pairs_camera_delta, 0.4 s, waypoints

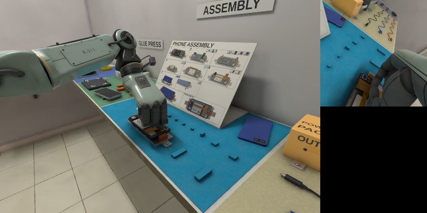R -19 61 497, 4 90 43, 56 33 -76, 0, tips 22 48 128, 26 62 130, 8 53 82, -13 49 73. Camera 301, -4 -90 -43

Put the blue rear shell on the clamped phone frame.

position x=-1 y=-19 z=-9 grip=+1 thumb thumb_x=+0 thumb_y=+1 thumb_z=+0 index index_x=+0 index_y=-1 index_z=+0 middle middle_x=+0 middle_y=+1 middle_z=-2 ring ring_x=+0 ring_y=+1 ring_z=-2
